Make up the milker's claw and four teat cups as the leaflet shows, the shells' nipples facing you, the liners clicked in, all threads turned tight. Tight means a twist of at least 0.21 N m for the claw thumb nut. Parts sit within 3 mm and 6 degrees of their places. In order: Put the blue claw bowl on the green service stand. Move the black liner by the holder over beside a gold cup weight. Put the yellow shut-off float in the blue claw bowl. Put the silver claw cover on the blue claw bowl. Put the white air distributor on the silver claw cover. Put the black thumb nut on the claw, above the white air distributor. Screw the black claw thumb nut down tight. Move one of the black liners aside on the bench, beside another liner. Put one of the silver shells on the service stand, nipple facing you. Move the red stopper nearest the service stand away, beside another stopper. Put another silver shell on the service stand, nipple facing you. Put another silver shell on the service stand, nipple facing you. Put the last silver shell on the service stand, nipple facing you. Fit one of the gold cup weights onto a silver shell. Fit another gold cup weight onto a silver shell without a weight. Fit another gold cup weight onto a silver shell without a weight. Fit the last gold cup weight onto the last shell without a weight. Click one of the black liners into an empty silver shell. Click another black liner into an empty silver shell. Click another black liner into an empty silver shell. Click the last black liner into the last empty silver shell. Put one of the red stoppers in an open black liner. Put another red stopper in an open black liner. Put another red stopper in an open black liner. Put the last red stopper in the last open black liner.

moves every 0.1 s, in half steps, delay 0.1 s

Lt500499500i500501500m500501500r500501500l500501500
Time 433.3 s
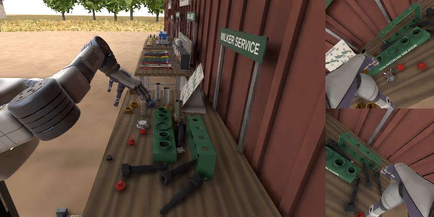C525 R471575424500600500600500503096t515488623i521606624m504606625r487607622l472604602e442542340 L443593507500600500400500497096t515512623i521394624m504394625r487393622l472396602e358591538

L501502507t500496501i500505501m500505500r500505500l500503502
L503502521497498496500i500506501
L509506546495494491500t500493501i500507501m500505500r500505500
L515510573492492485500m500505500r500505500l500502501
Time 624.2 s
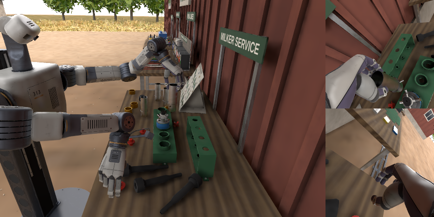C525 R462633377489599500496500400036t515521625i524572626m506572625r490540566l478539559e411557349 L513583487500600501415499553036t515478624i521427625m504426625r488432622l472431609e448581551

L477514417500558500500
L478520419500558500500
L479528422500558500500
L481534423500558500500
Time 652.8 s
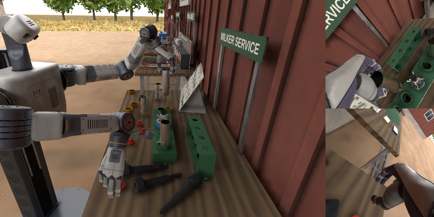C525 R462633377489599500496500400036t515521625i524572626m506572625r490540566l478539559e411557349 L504571510500600500409500542036t515479624i521428626m504427626r488435622l472433609e442581560

L494552398498522499500
L496562405498522499500
L496570410500522500500
L495572412500522500500
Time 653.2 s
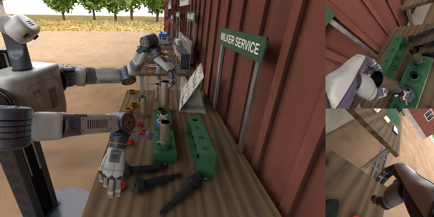C525 R462633377489599500496500400036t515521625i524572626m506572625r490540566l478539559e411557349 L503581489501600500417500556036t515479624i521428626m504427626r488435622l472433609e447587552

L495572416500520500500
L495572436500516500500
L496570456498510499500
L499554479498506499500
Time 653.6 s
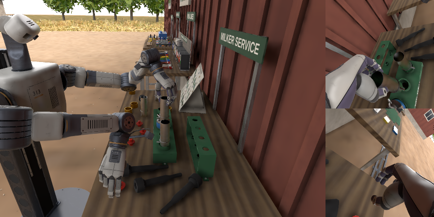C525 R462633377489599501496500400036t515521625i524572626m506572625r490540566l478539559e411557349 L502596472500600501426500567036t515479624i521428626m504427626r488435622l472433609e448595545

L501538494
L500518500
hold
hold
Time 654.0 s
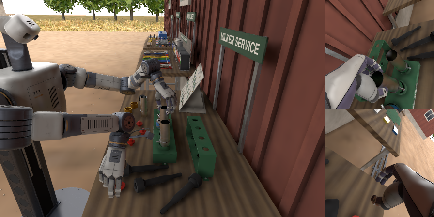C525 R462633377489599501496500400036t515521625i524572626m506572625r490540566l478539559e411557349 L502605469500600500428500569036t515479624i521428626m504427626r488435622l472433609e447600545

hold
hold
L497504501
L497510501501498498500
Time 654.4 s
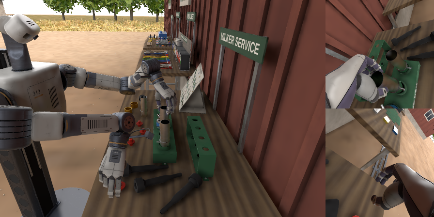C525 R462633377489599501496500400036t515521625i524572626m506572625r490540566l478539559e411557349 L502605469501600500428500569036t515479624i521428626m504427626r488435622l472433609e447600545

L497516501
L500518500
L500520500
L500520500
